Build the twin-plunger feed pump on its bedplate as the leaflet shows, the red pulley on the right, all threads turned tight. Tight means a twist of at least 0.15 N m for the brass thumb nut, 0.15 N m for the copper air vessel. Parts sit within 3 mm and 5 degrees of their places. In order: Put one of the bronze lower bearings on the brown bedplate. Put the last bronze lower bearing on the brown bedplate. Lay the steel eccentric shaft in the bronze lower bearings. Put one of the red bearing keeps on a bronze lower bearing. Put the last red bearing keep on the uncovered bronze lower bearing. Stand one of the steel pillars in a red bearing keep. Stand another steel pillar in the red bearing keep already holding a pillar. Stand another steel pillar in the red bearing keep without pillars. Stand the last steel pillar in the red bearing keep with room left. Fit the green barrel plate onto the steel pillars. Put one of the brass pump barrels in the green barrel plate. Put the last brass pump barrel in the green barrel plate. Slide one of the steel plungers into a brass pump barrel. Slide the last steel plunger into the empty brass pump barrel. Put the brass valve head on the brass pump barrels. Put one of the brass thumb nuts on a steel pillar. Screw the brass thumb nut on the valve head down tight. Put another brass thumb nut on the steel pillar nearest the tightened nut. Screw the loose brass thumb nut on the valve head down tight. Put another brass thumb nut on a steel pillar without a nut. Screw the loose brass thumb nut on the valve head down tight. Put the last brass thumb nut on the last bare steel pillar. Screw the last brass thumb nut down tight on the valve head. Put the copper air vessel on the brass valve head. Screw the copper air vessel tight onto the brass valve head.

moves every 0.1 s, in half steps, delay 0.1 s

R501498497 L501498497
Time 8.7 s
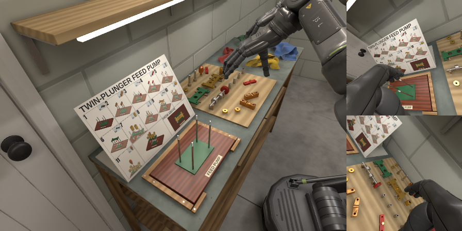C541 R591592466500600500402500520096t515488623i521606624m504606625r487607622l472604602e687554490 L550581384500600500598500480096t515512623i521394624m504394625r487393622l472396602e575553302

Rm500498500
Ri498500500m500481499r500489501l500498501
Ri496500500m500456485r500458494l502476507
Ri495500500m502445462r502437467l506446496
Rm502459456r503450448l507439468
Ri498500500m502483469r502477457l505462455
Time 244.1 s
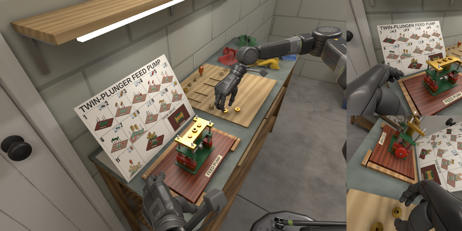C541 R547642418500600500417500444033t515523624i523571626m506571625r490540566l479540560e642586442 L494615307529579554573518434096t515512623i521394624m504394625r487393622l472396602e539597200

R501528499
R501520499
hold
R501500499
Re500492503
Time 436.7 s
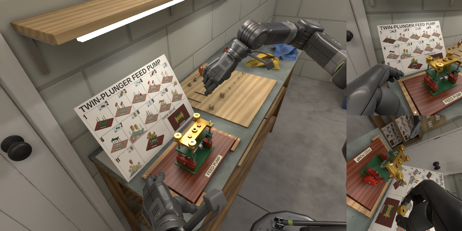C541 R525604392465588531435500424009t515530624i516564625m506545563r490542556l478542551e618576441 L494615307529579554573518434096t515512623i521394624m504394625r487393622l472396602e539598200

R492488379499488501500
R492492381499488499500
R494506403499490499500
R496520436
R500526467
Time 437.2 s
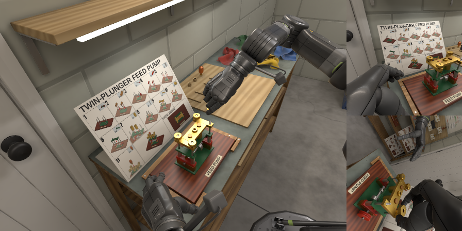C541 R523604368463589527441500420009t515530624i516564625m506545563r490542556l478542551e602571436 L494615307529579554573518434096t515512623i521394624m504394625r487393622l472396602e539597200

hold
hold
hold
hold
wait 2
R501500501
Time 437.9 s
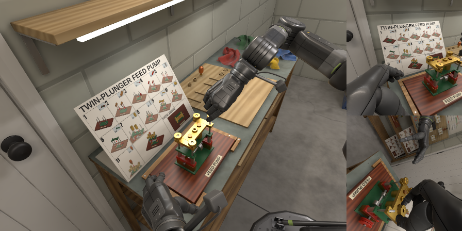C541 R523607366462589527441499419009t515530624i516564625m506545563r490542556l478542551e599572435 L494615307529579554573518434096t515512623i521394624m504394625r487393622l472396602e539597200

hold
hold
hold
R502504504499500501500
R502510504497500503500
R502516504
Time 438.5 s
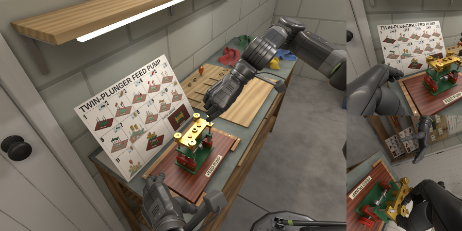C541 R522608366462589527441499419009t515530624i516564625m506545563r490542556l478542551e600573436 L494615307529579554573518434096t515512623i521394624m504394625r487393622l472396602e539597200

R501516501
R501516501
R501514499
R503508500
hold
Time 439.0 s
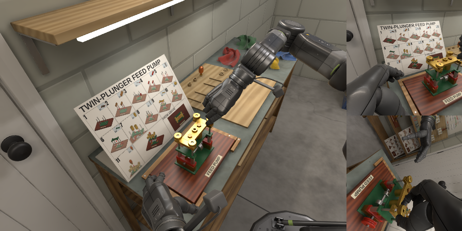C541 R522612366461589526441498419009t515530624i516564625m506545563r490542556l478542551e600575436 L494615307529579554573518434096t515512623i521394624m504394625r487393622l472396602e539597200

hold
Rt500510498i502488497r500501500
hold
R501500501t500505499i501494498
Rt500500499i499500500r500499500
Rt500499500i500501500
Rt500498500i500501500
Rt500498500i500502500
R503498500t500497500i500502500
Rt500495500i500504500m500499504r500499503l500499503
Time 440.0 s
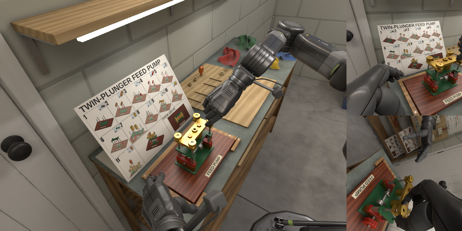C541 R522612367461589526441498419014t515527624i516568626m506545563r490542556l478542551e601576436 L494615307529579554573518434096t515512623i521394624m504394625r487393622l472396602e539597200

Rm500498507r500499504
Rm500498507r500497504l501498506
Rm500500506r500499506l500499504
R501492499t500499500m500500505l500500502
R501484499m500500502l500500502e501490501
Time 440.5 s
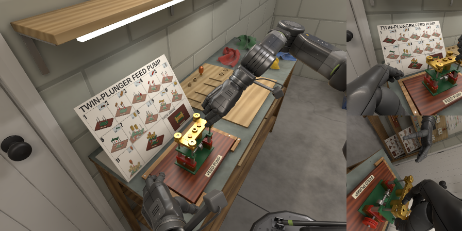C541 R522612366461589526441498419018t515524624i516571626m506543572r490540563l478539557e601576436 L494615307529579554573518434096t515512623i521394624m504394625r487393622l472396602e539597200

R503468500m500500502r500500502e501484499
R503452500e503474497
R503442500r500500501l501500501
R501448499l501500501
R501462499
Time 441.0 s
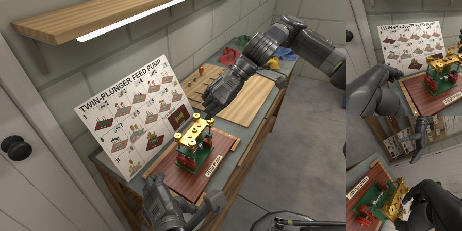C541 R523602366461588526441498419019t515523624i516571626m507543574r490540566l479539559e601570436 L494615307529579554573518434096t515512623i521394624m504394625r487393622l472396602e539597200

Rl500500501
R501492501
hold
hold
Rt500499501i499502500m500500501
Rt500491502i501510502m499501510
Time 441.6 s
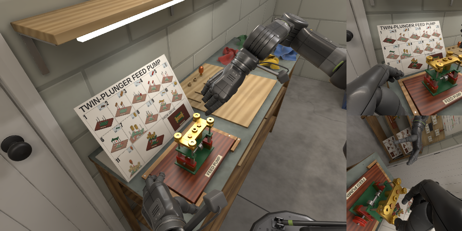C541 R522600366461588526441498419019t515523624i516571626m507543574r490540566l479539559e600569435 L494615307529579554573518434096t515512623i521394624m504394625r487393622l472396602e539597200

Rt500480502i502518502m498514535
Rt500471499i505528499m498542547
Rt500474497i507524497m500554538
Rm502543515
Rm502526501
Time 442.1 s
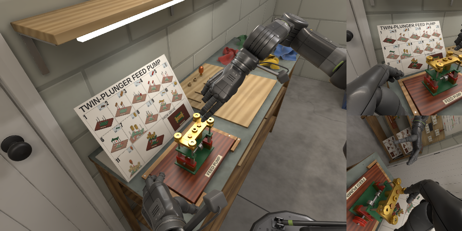C541 R522600366461588526441498419093t515490624i522603625m505594626r490540566l479539559e600569435 L494615307529579554573518434096t515512623i521394624m504394625r487393622l472396602e539597200

Rm501512499
hold
R501498501499496499500t500505501i501495500m500491500
R501498501497492497500t500510501i501489500m500488500
R501500501496486496500t500514501m500488500
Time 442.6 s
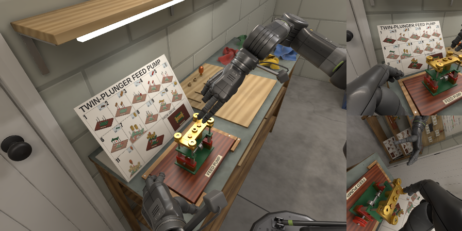C541 R522600366461589525442498419093t515491624i524599626m506600625r490540566l479539559e601569435 L494615307529579554573518434096t515512623i521394624m504394625r487393622l472396602e539597200

R501502501494482492500t500513500i500494498m500489500
R500504503494478489500t500512500i500493499m500488500
R500504503494476486500t500512500i500488500m500488500
R500504503494474486500t500513500i500487500m500488500
R500502500495474485500t500511500i500487500m500488500
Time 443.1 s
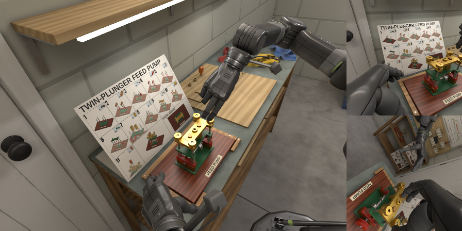C541 R522601367467593513458498409051t515513624i524581625m506579625r490540566l479539559e600573436 L494615307529579554573518434096t515512623i521394624m504394625r487393622l472396602e539597200

R500502500495474485500t500509500i500489500m500495500
R500504500495476485500t500502500i500495500m500495500
R500504503495476485500t500502500i500497500
R499504501498476485500m500499500
R499502501498474485500t500506499i499496500m500497499r500500499l500500499
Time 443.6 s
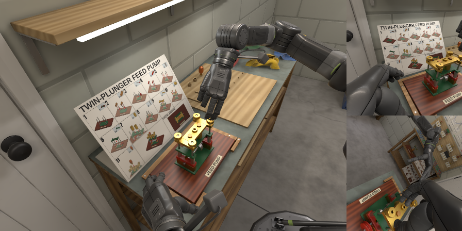C541 R522602366476597504476498403035t515521625i524571625m506571625r490540566l479539559e596575434 L494615307529579554573518434096t515512623i521394624m504394625r487393622l472396602e539597200

R500504500498474485500t500501500i499500500m500499500r500500501l500499500
R500504500499476486500t500504499i500498499m500497499r500500499l500500499e471498484
R500504500499476486500t500499500i501501500m500501500r500500501l500500501
R500504500501476484500
R500504500501474484500
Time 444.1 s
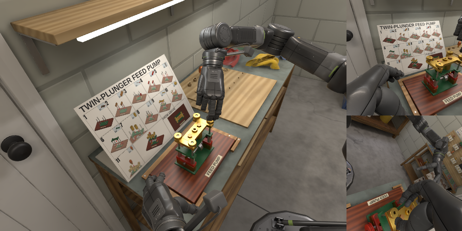C541 R522604366489599499498499400031t515524624i524570625m506570625r490540566l478539560e587576430 L494615307529579554573518434096t515512623i521394624m504394625r487393622l472396602e539597200

R499504499502476486500
R499504499504478487500
R500502500502484489500
R503500500501490493500
R503500500501494496500
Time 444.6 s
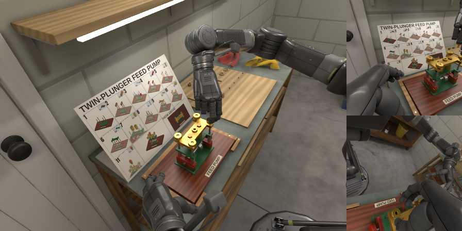C541 R522605366499600500514500401032t515523624i524570625m506570625r490540567l478539560e581576425 L494615307529579554573518434096t515512623i521394624m504394625r487393622l472396602e539597200

hold
hold
R501498501
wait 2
R503506500
R503514500
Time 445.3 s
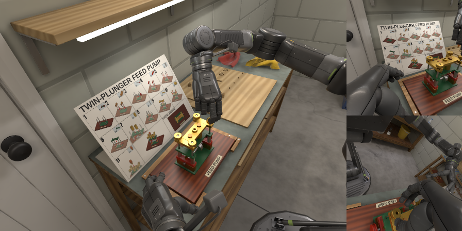C541 R522605366500600500516500401032t515523624i524570625m506570625r490540567l478539560e580576424 L494615307529579554573518434096t515512623i521394624m504394625r487393622l472396602e539597200

R503520500499500501500
R501520501
R501518501
R501516501
R503510500
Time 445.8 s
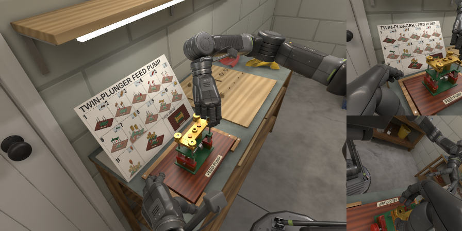C541 R522610366500600500516500401032t515523624i524570625m506570625r490540567l478539560e580579425 L494615307529579554573518434096t515512623i521394624m504394625r487393622l472396602e539597200

R503504500
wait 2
R501498501t500504500i500496500m500496500
R502498504
Rt500504500i500495500m500496500
R503498503500508500500t500503500i500496500m500496500
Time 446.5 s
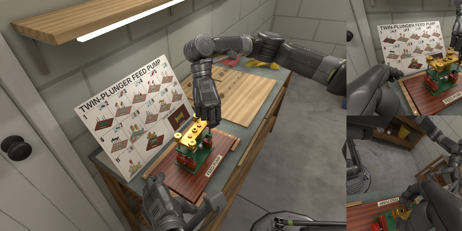C541 R522611366500600500516500401026t515526624i524567625m506567625r490540567l478539560e580579425 L494615307529579554573518434096t515512623i521394624m504394625r487393622l472396602e539597200

R503498500501546499500t500503500m500496500e535488524
R501498501500590500500t500503500
R501498501500612500500i499498500m500499500r500500499l501500499
R504498501499614501500t501509498i499495499m500497499r500500497l501500498e571466535
R503498500499608501500t502514495i498491497m500494497l501500497
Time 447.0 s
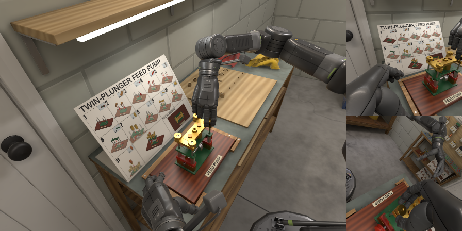C541 R522611367500600501469501405020t515529624i524564626m506564625r490540566l479539560e590577431 L494615307529579554573518434096t515512623i521394624m504394625r487393622l472396602e539597200

R501496499499604501500t502513496r500500497e543452512
R501496499499598501500i499491497m500492497r500500497l501500497
R500496500500600500500t502514496r500500497
R500496500500602500500t502515496r500500497l500500498e485448478
R501496499500606500500i498492498r500500497l500500498e467436462
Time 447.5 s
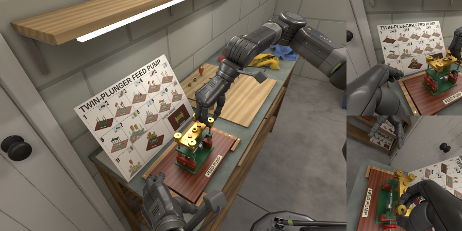C541 R522612367501600500405501468016t515531624i525562625m507562624r490540561l479539555e597565433 L494615307529579554573518434096t515512623i521394624m504394625r487393622l472396602e539598200

R501496499501614501500t502514496m499494498l500500498
R500498500500620500500t502512497i498493498m499495498r500501497l500501498
R500498500500626500500t502510497i499494498l500501498e420448418
R501498501500626500500t502509498i499495499m500496499
R501498501501628499500t502509498i499496499m500497499r499501499l500501499e424462406
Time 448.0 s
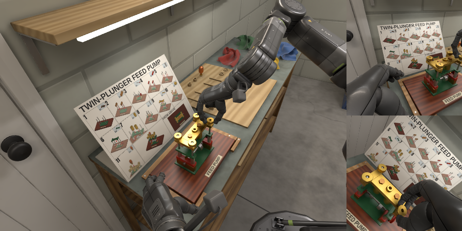C541 R522612367500600499420501560016t514530624i524561625m506562624r491540557l479540552e582551417 L494615307529579554573518434096t515512623i521394624m504394625r487393622l472396602e539598200

R503498500501626499500t503508498i499497499m500498499e436452392
R503498500501628499500t503508498r499502499l500501499e454438384
R503498500500628500500t503507499i499498500m500499500l500501500e463450393
R501498501500628500500r500501500
R501498501499602499500t503508498i499497499m500498499
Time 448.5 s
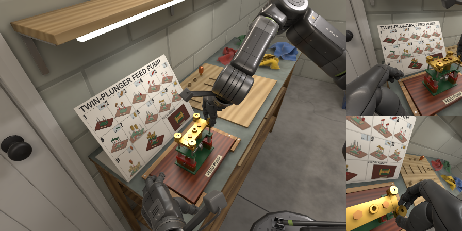C541 R522611367499600500501500600017t514529624i524562625m506562625r490542556l478542551e572542397 L494615306529579554573518434096t515512623i521394624m504394625r487393622l472396602e539598200

R503500503499558499500t502506499
Rt502504499i500498499m500498499r500500501l501499501
Ri500499500m500499500r500499502l501499502
R503498500r500499503l501499502
Rt502504499r500500501
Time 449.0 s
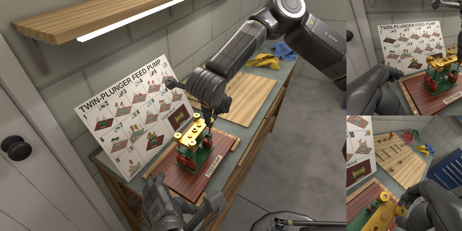C541 R522611367499600501545499589018t514528625i524562625m506562625r490542558l479541553e568543391 L494615307529579554573518434096t515512623i521394624m504394625r487393622l472396602e539597200

R503500500t501501500r500501499l500500499
Rt500499500i500500499m500500499
Rt500498500i500501500m500501500
Rt500498500i500502500m500502500r500500499
Rt500497500i500503500m500503500
Ri500504500m500504500
Ri500504500r500499504l501499502
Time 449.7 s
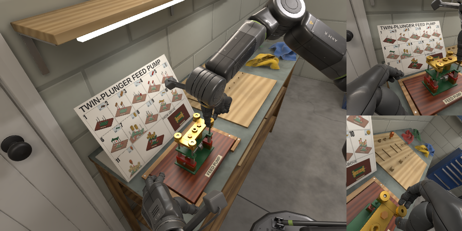C541 R522611367500600500545500589025t514525625i524565625m506566625r490542557l478541552e568543391 L494615307529579554573518434096t515512623i521394624m504394625r487393622l472396602e539598200

Rt501500500i500503500m500502500l501498503
Rm500501500l500499505
R503498503500494500500r500500502
R503498503500454500500r500500502l500500503e516486512
R503498503500410500500r500500502
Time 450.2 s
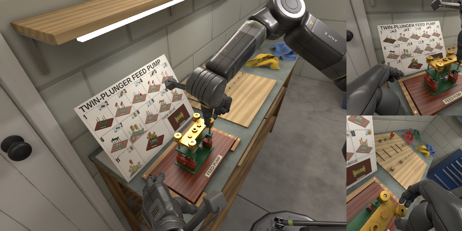C541 R522612367500600500543500590028t515525625i524568625m506568625r490541562l478539557e568543391 L494615307529579554573518434096t515512623i521394624m504394625r487393622l472396602e539598200

R504496501500380500500r500500502l500500502
R504498501500374500500r500500502e552488567
R501498501500374500500r500500502
R501498501500374500500e567508586
R501498501500374500500r500499501l501500500
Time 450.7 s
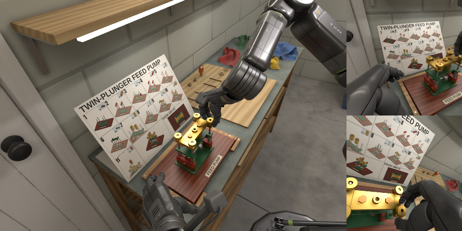C541 R522612367500600500450500586028t515525625i524568625m506568625r490541565l478539559e578540404 L494615307529579554573518434096t515512623i521394624m504394625r487393622l472396602e539597200

R501496501499374501500
R501496501499378501500e575554593
R503498503499382501500
R503498503499390501500
R500498503499400501500
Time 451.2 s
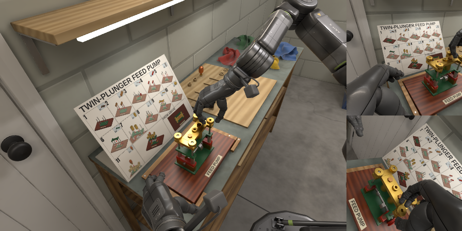C541 R522611367500600501400500502028t515525625i524568625m506568625r490540566l479539559e595550425 L494615307529579554573518434096t515512623i521394624m504394625r487393622l472396602e539598200

R499498501499406501500
R500500500499406499500
R500500500499406499500e481578518 Le499500501
R500498500500402500500e458598507
R501500501500394500500e445598495
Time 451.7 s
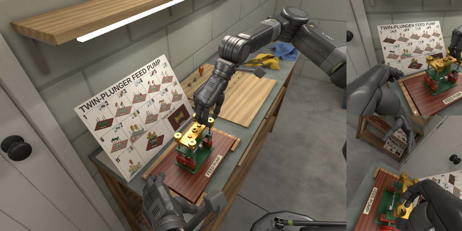C541 R522611367500600501434501425028t515525625i524568625m506568625r490540566l479539559e597569434 L494615307529579554573518434096t515512623i521394624m504394625r487393622l472396602e539598200

R503500500500384500500
R503500500500378500500
R503498497500390500500
R503498497499432499500
hold
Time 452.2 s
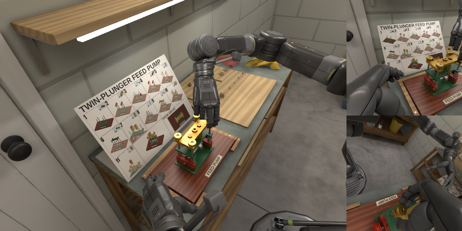C541 R522612366500600500514500401028t515525625i524568625m506568625r490540566l479539559e581580426 L494615307529579554573518434096t515512623i521394624m504394625r487393622l472396602e539597200

hold
R504498501501500501500
R501498501
Rt500503500i500499500m500499500
Rt500506500i500495500m500496500
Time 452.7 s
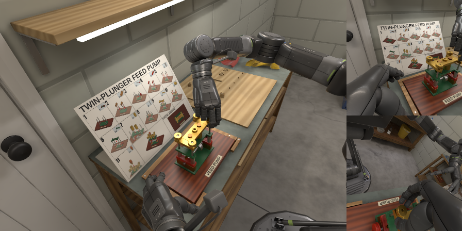C541 R522611367500600500515500401027t515525625i524568625m506568625r490540566l479539559e580580425 L494615307529579554573518434096t515512623i521394624m504394625r487393622l472396602e539597200

hold
Rt500501500i500499500m501500500
R503498500500502500500t501506498i500499499m500499499r500500499
R503498500500538500500t501511497i499496499m500496499r500500497l500500497e526490519
R501498501500582500500t501507498i499497499m500497499
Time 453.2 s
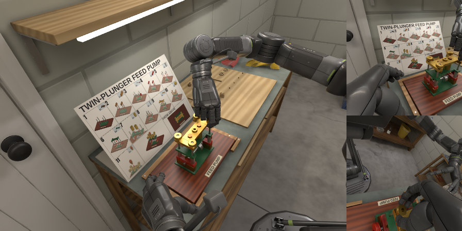C541 R522612367500600500514500401019t515530624i524564625m506565624r490540565l479539559e580580425 L494615307529579554573518434096t515512623i521394624m504394625r487393622l472396602e539597200

R503496500500610500500t501507499r500500497
R503496500499614501500t501508498i499496499m500498499r500500497l501501498e569470537
R501496499499610501500t501510497i499495499m500496499l501501498e561456526
R501496499499606501500t502512497i499494499r500500497l501501498
R501496499499604501500t502513496i499493498m499495498r500500497l500500498
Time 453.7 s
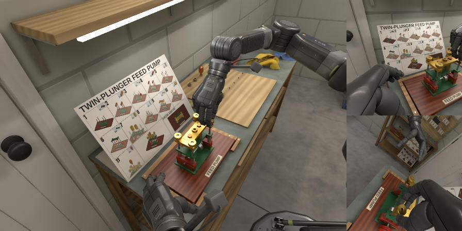C541 R522612367500600501427501431017t515531624i523564625m507563625r490540560l479540555e597572434 L494615307529579554573518434096t515512623i521394624m504394625r487393622l472396602e539598200

R500496500499602501500t502514496l500500498e505456491
R500496500500602500500t502513496r500501498l500500498
R500496500500604500500i499495499m500497499l500501498e466442463
R500498500500612500500t502512496r499501499
R500498500500620500500r499501499e432436432
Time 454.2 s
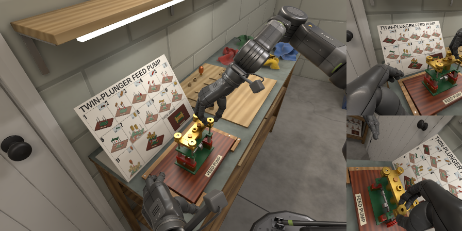C541 R522612367500600500401500510017t514531624i523564625m506563624r490541557l479541552e593560429 L494615307529579554573518434096t515512623i521394624m504394625r487393622l472396602e539598200

R499498501500626500500t502511497l500501499
R499498501501628499500
R501498501501628499500m500498499r500501499e418462400
R501498501503628497500i500497499e439438389
R501498501503628497500t504511497r500502499e455430383
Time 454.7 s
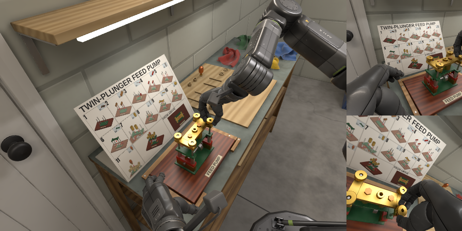C541 R522612367499600499457501591017t513530624i523562625m506562624r490542556l478542551e576548408 L494615307529579554573518434096t515512623i521394624m504394625r487393622l472396602e539598200

R503498503501628499500e464438383
R503498503501628499500e465470405
R503496503500608500500
R503498503500564497500t504513496
Rt504514496i499495498m500496499
